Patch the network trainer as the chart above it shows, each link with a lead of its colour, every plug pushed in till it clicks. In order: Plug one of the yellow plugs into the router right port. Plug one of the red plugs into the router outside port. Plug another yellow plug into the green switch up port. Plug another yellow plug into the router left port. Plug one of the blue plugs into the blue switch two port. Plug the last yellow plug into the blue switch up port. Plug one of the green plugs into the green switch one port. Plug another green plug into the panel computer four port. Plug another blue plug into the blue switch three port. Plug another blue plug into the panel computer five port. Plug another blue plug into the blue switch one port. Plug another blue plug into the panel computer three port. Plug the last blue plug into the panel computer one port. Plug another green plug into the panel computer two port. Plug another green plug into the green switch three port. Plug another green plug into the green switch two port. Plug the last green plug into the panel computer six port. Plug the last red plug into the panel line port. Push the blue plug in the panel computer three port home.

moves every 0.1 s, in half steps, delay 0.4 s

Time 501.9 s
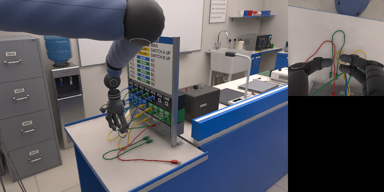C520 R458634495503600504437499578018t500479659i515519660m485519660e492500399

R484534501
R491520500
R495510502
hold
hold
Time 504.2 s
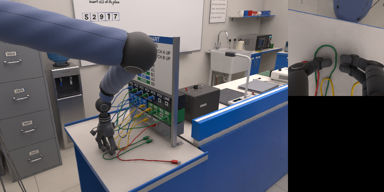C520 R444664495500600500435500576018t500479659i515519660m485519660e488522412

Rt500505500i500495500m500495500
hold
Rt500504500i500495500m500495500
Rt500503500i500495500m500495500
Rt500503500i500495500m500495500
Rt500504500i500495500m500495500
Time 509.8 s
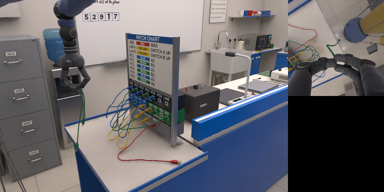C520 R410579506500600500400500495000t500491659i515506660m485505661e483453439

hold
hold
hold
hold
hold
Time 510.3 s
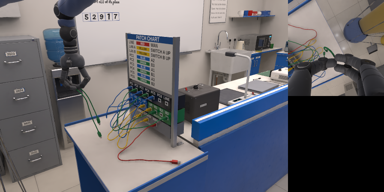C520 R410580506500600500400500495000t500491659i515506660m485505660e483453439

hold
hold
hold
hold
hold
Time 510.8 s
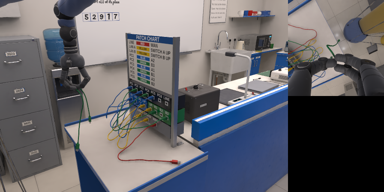C520 R410580506500600500400500495000t500491659i515506660m485505660e483453439

hold
hold
hold
hold
hold
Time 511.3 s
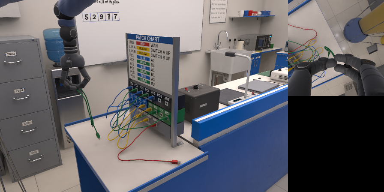C520 R410580506500600500400500495000t500491659i515506660m485505660e483453439

hold
hold
hold
hold
hold
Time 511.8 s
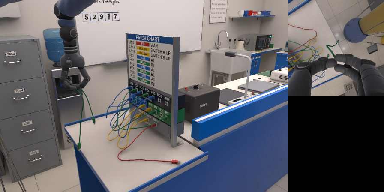C520 R410580506500600500400500495000t500491659i515506660m485505660e483453439

hold
hold
hold
hold
hold
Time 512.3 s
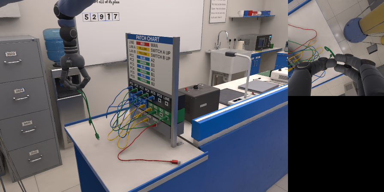C520 R410580506500600500400500495000t500491659i515506660m485505660e483453439

hold
hold
hold
hold
hold
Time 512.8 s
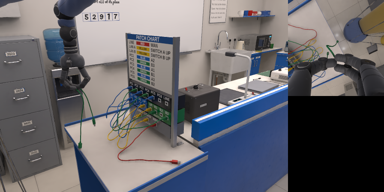C520 R410580506500600500400500495000t500491659i515506660m485505660e483453439

hold
hold
hold
hold
hold
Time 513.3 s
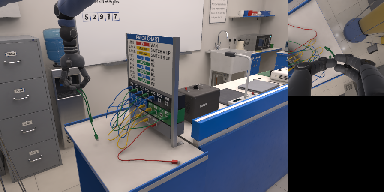C520 R410580506500600500400500495000t500491659i515506660m485505660e483453439

hold
hold
hold
hold
hold
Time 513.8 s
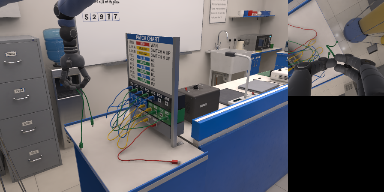C520 R410580506500600500400500495000t500491659i515506660m485505660e483453439

hold
hold
hold
hold
hold
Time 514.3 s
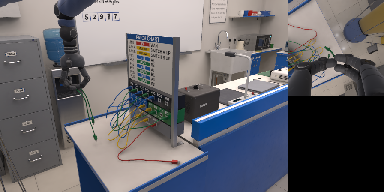C520 R410580506500600500400500495000t500491659i515506660m485505660e483453439

hold
hold
hold
hold
hold
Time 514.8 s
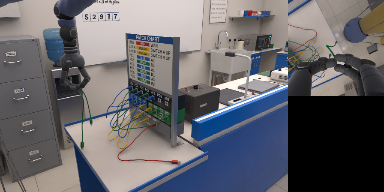C520 R410580506500600500400500495000t500491659i515506660m485505660e483453439

hold
hold
hold
hold
hold
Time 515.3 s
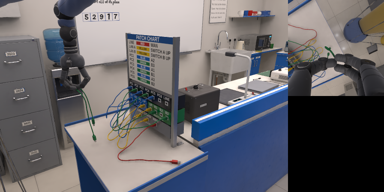C520 R410580506500600500400500495000t500491659i515506660m485505660e483453439

hold
hold
hold
hold
hold
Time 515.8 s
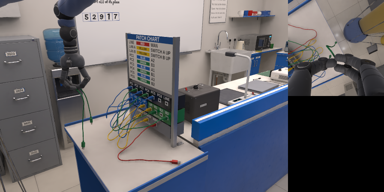C520 R410580506500600500400500495000t500491659i515506660m485505660e483453439

hold
hold
hold
hold
hold
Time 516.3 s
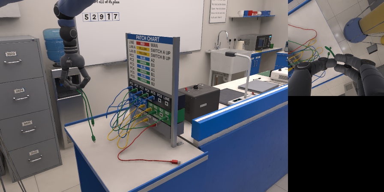C520 R410580506500600500400500495000t500491659i515506660m485505660e483453439

hold
hold
hold
hold
hold
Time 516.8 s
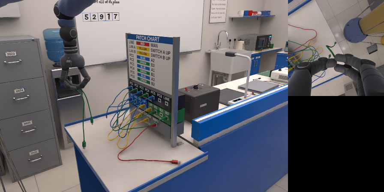C520 R410580506500600500400500495000t500491659i515506660m485505660e483453439

hold
hold
hold
hold
hold
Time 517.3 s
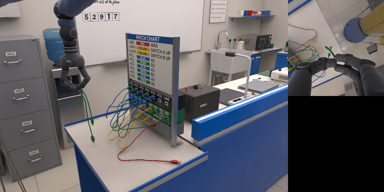C520 R410580506500600500400500495000t500491659i515506660m485505660e483453439

hold
hold
hold
hold
hold
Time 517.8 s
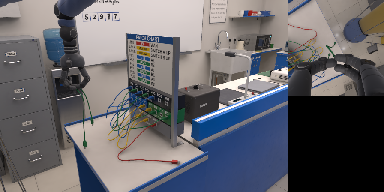C520 R410580506500600500400500495000t500491659i515506660m485505660e483453439

hold
hold
hold
hold
hold
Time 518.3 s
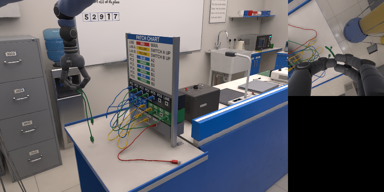C520 R410580506500600500400500495000t500491659i515506660m485505660e483453439

hold
hold
hold
hold
hold
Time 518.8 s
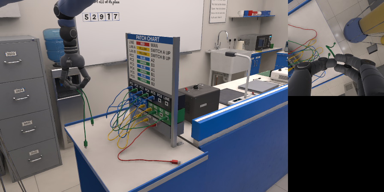C520 R410580506500600500400500495000t500491659i515506660m485505660e483453439

hold
hold
hold
hold
hold
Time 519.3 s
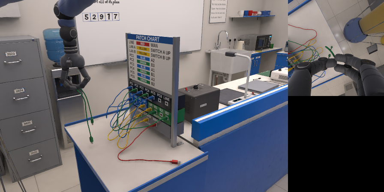C520 R410580506500600500400500495000t500491659i515506660m485505660e483453439

hold
hold
hold
hold
hold
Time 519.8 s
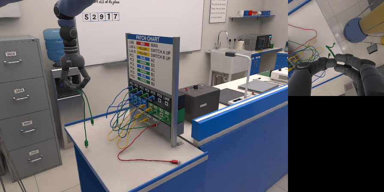C520 R410580506500600500400500495000t500491659i515506660m485505660e483453439

hold
hold
hold
hold
hold
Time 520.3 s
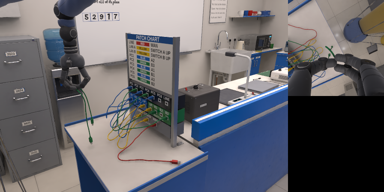C520 R410580506500600500400500495000t500491659i515506660m485505660e483453439

hold
hold
hold
hold
hold
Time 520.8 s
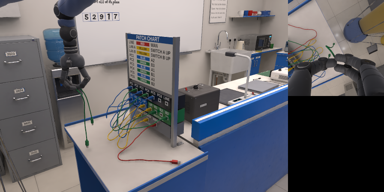C520 R410580506500600500400500495000t500491659i515506660m485505660e483453439

hold
hold
hold
hold
hold
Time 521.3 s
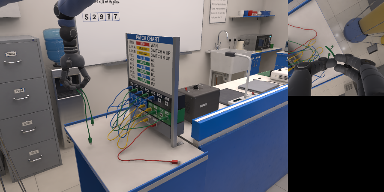C520 R410580506500600500400500495000t500491659i515506660m485505660e483453439

hold
hold
hold
hold
hold
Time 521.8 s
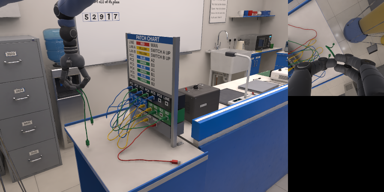C520 R410580506500600500400500495000t500491659i515506660m485505660e483453439

hold
hold
hold
hold
hold
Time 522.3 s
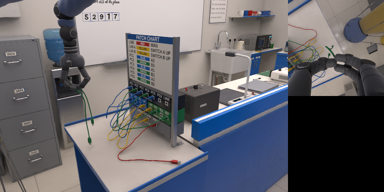C520 R410580506500600500400500495000t500491659i515506660m485505660e483453439

hold
hold
hold
hold
hold
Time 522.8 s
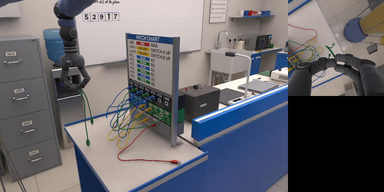C520 R410580506500600500400500495000t500491659i515506660m485505660e483453439

hold
hold
hold
hold
hold
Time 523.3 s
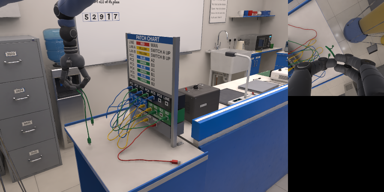C520 R410580506500600500400500495000t500491659i515506660m485505660e483453439

hold
hold
hold
hold
R500498491
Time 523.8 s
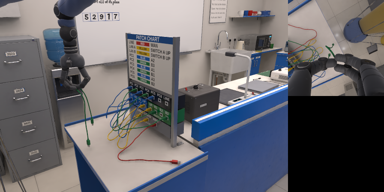C520 R410580506500600500400500495000t500491659i515506660m485505660e483453439

R505498480
R514500467
R519504456
R527512440
R534522430e516522412
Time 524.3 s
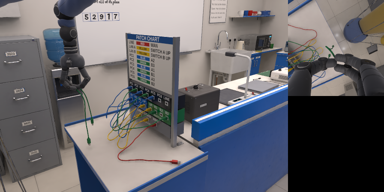C520 R411580505500600500400500495000t500491659i515506660m485505660e483453438

R537536429498498499500e521530408
R538544436498494499500e518540413
R538552441498494499500e515546414
R538556445501494498500e511550414
R537560447501492498500e509554413
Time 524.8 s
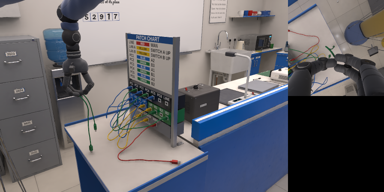C520 R419584490500600500400500495000t500491659i515506660m485505660e487456422

R537560447501492498500e504550419
R538562450498492499500
R538560454501492498500
R536564453501490498500
R536564453501490498500
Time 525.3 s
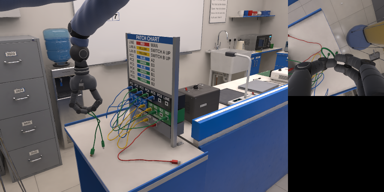C520 R430599474499600500401499489000t500491659i515506660m485505660e491468400

R536564453500492500500e490542429
R538564454500492500500e490534435
R537566456501492498500
R535566455501492498500
R535564455501492498500
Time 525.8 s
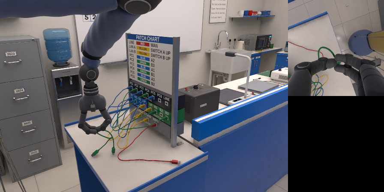C520 R441617461500600500402500480000t500491659i515506660m485505660e490481381

R536568458501494498500e484534450
R535568459501494498500e486528460
R535568459501494498500
R533570460
R530570461
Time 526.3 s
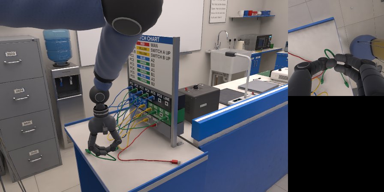C520 R451636449500600500404500473000t500491659i515505660m485505660e487491366

R524562469e486538469
R515550478e485544472
R508534488e485540475
R503522495e488532483
R500508500e494516490
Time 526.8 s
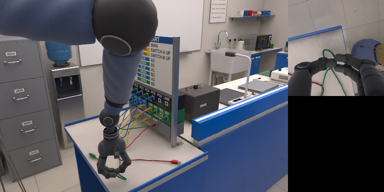C520 R461655438500600500405500470000t500491659i515505660m485505660e484499358

Re496506494
hold
hold
hold
hold
